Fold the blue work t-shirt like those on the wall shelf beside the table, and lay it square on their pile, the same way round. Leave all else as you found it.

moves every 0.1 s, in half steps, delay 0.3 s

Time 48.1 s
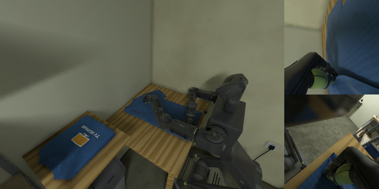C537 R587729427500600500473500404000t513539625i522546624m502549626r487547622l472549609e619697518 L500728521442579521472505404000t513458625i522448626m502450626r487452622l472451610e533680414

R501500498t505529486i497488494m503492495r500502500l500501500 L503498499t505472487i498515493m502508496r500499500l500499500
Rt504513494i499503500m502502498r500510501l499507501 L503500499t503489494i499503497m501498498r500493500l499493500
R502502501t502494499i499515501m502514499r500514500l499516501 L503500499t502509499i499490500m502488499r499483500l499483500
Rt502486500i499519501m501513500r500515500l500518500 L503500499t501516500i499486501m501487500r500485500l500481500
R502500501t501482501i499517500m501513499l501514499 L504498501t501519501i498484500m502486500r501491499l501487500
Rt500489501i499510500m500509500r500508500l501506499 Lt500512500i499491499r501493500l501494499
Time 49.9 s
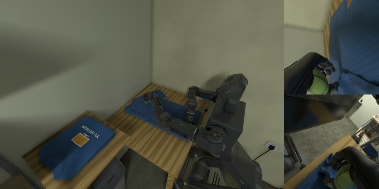C537 R587723428500600500473500404026t515526624i521568626m504567625r487567622l473570609e618694519 L501723521442579521472505404026t515474624i521433626m504433625r488432622l472430609e532677414

R484472503 L504472482
R496490501
hold
hold
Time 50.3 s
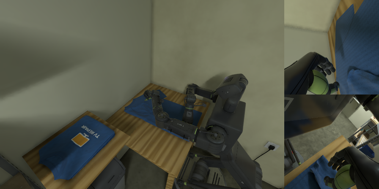C537 R582712429500600500472500404026t515526624i521568626m504567625r487567622l473570609e613687519 L502712517442579521472505404026t515474624i521433626m504433625r488432622l472430609e527671409

hold
hold
B500503496
B498510485
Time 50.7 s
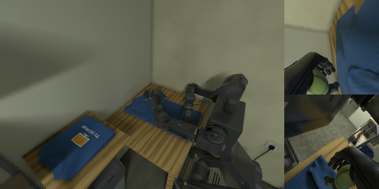C537 R582711430500600500472500404026t515526624i521568626m504567625r487567622l473570609e613686519 L502711516442579521472505404026t515474624i521433626m504433625r488432622l472430609e527671408

B497516475
B497516476
hold
hold
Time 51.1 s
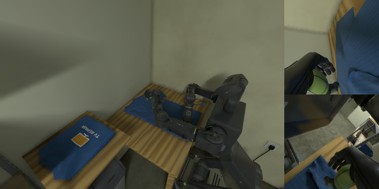C537 R581711429500600499470499405026t515526624i521568626m504567625r487567622l473570609e614686518 L505711518443579522469505405026t515474624i521433626m504433625r488432622l472430609e526671409

hold
hold
hold
hold
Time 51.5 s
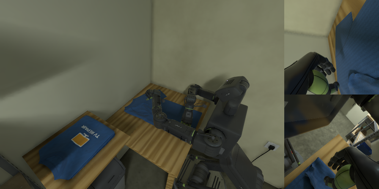C537 R580711427500600500467500406026t515526624i521568626m504567625r487567622l473570609e617686514 L506711518444579525467505406026t515474624i521433626m504433625r488432622l472430609e525671409

hold
hold
hold
hold
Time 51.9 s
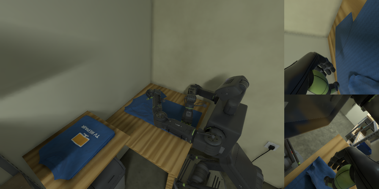C537 R581711427500600500467500406026t515526624i521568626m504567625r487567622l473570609e617686515 L507711518444579524467505406026t515474624i521433626m504433625r488432622l472430609e525671409

R492494506500502500500 L486490466499500497500
R484492512501504503500 L467480433496498492500
R478490516501506503500 L459476418497498491500
R477490518502506501500 L463478414495498490500
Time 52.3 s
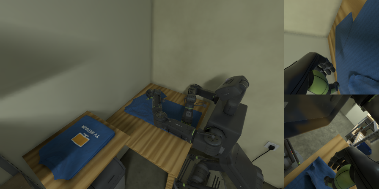C537 R581711428500600500467500406026t515526624i521568626m504567625r487567622l473570609e617686515 L507711518444579524466505406026t515474624i521433626m504433625r488432622l472430609e525671409

R479490520502506501500 L464478415495498490500e465486426
R477490524501506503500 L466476416495498490500
R474490527501506503500 L469478412493498489500
R472490529501506503500 L471478413493498489500
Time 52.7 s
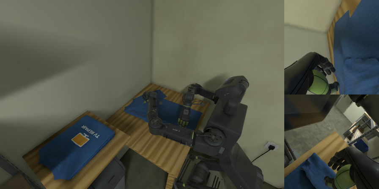C537 R576709432499600501463500407026t515526624i521568626m504567625r487567622l473570609e618685516 L498707500449583521468504405026t515474624i521433626m504433625r488432622l472430609e516670395

R472490529501506503500 L471478413493498489500
R469492532501508503500 L475478414493498489500
R467492536501508503500 L481480416494498487500e491490436
R467490538501508503500 L487482418494498487500e494488439
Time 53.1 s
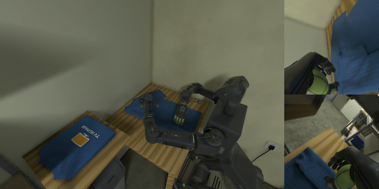C537 R570708438497600501458500409026t515526624i521568626m504567625r487567622l473570609e620683517 L491702481455588516470503405026t515474624i521433626m504433625r488432622l472430609e510667379

R464490541503510505500 L490482421494500487500
R461494544504514506500 L496486421494502487500
R457492547506518506500 L501486418494504487500
R456490551506520508500 L504484415494506487500
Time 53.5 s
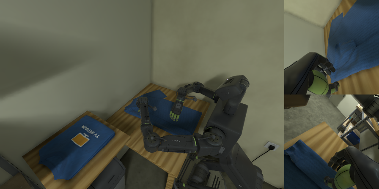C537 R562706446496600502453500412026t515526624i521568626m504567625r487567622l473570609e622682518 L487698463463592512472501404026t515474624i521433626m504433625r488432622l472430609e508665364

R452492556506520508500 L511484415494506487500
R451494560506520508500 L517486415496506486500
R451492562506520508500 L524488419496506486500
R451492562506520508500 L528488425494506486500
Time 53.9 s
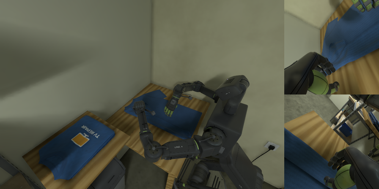C537 R552705457492599507441501419026t515526624i521568626m504567625r487567622l473570609e623680519 L487696444472596509468500405026t515474624i521433626m504433625r488432622l472430609e508665350

R453494562506520508500 L537490438494506486500
R456496566506520508500e497498501 L546494450494506487500e515494461
R458498566508518507500e496492501 L559498460493508489500e513494466
R459500567509518505500e494488500 L569500470495508490500e512500470
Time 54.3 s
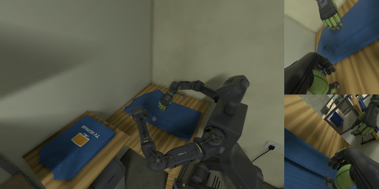C537 R541704471488598513430500429026t515526624i521568626m504567625r487567622l473570609e623679519 L493694427483598507464500407026t515474624i521433626m504433625r488432622l472430609e511666336

R459498567508518507500 L576502478496508492500e511502474
R463502570506518506500 L581508482496508492500e511502480
R465500571506518506500 L585508490494510492500e506498489
R468502572509518505500 L587510497495510490500
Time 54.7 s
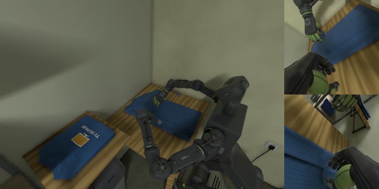C537 R531704486486597520420501440026t515526624i521568626m504567625r487567622l473570609e622677519 L506694419490599504459500409026t515474624i521433626m504433625r488432622l472430609e515665327

R473502569509518505500 L585508504497508491500
R478502567508516507500 L580508511496508492500
R484502564508514507500 L578508519497510495500
R490502564508510507500 L577508529499510497500
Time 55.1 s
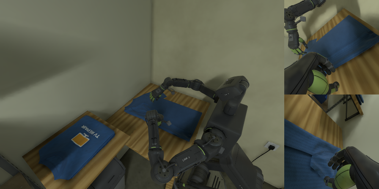C537 R523704502486595527413501451026t515526624i521568626m504567625r487567622l473570609e621676518 L525696417497600501453500412026t515474624i521433626m504433625r488432622l472430609e516665324

R494502563508508507500 L579508542500510500500
R498502565508508507500 L582508552500510500500e473496576
R502504564506508506500 L582510558500510500500e475494591
R505504563506508506500 L583510562502510501500e480492601
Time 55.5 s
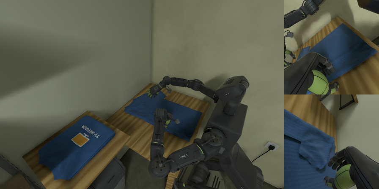C537 R519705515485593533409500459026t515526624i521568626m504567625r487567622l473570609e620676518 L539698421500600500447500415026t515474624i521433626m504433625r488432622l472430609e514666330

R508506561509508505500 L581510562502510501500
R511506558509508505500 L580510559500508500500
R512504552506506506500 L576510556500508500500
R515504551505504504500 L573510553502506501500
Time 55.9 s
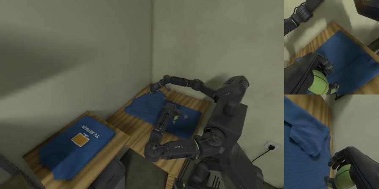C537 R519706529483590539407498464026t515526624i521568626m504567625r487567622l473570609e622677519 L557700433500600500441500420026t515474624i521433626m504433625r488432622l472430609e508664350

R517506552505504504500 L569512552503504499500
R519506552505504504500 L568512551503504499500
R519508550506504502500 L564512548502506501500e527496586
R520508549506502502500 L562512547500506500500e527496578
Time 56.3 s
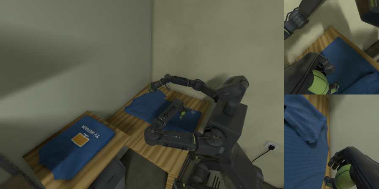C537 R522708542482588544405496469026t515526624i521568626m504567625r487567622l473570609e625678520 L574703446499600499436499423026t515474624i521433626m504433625r488432622l472430609e509664373

R519508544505502504500 L561512547502504501500
R520508542505504504500e513502504 L561514545502504501500
R523506541 L558512542503504499500
R521508538504502501500 L554514541501504498500
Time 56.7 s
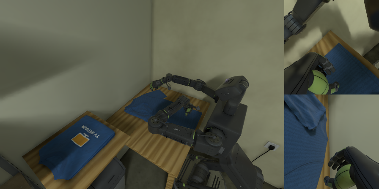C537 R526711555481585548404495471026t515526624i521568626m504567625r487567622l473570609e629679521 L590707459500600499432499426026t515474624i521433626m504433625r488432622l472430609e514663392

R520510536 L550514539
R520508536 L548514539
R521508534502500501500 L547514536
R521508532 L545514536
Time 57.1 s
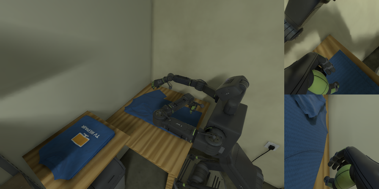C537 R531713565481584551404495473026t515526624i521568626m504567625r487567622l473570609e632680522 L603710469500600499430500428026t515474624i521433626m504433625r488432622l472430609e523664407

R520508530504500501500 L544512533
R518508529 L542512533
R519508527 L538512531
R517508525 L537514529
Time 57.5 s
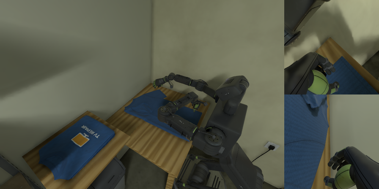C537 R535715572481583552404495473026t515526624i521568626m504567625r487567622l473570609e633681522 L612713477500600499430500428026t515474624i521433626m504433625r488432622l472430609e532666417

R515508524503500499500 L535512528
R516508522 L533510528
R517506520502502501500 L530510524
R515506518 L527510521e532504519
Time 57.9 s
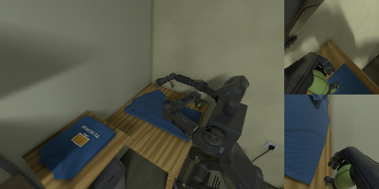C537 R540718579480583553404495473026t515526624i521568626m504567625r487567622l473570609e634682522 L622717485500600499430499428026t515474624i521433626m504433625r488432622l472430609e540669425

R509502511502500501500 L517506512e523498514
hold
hold
hold
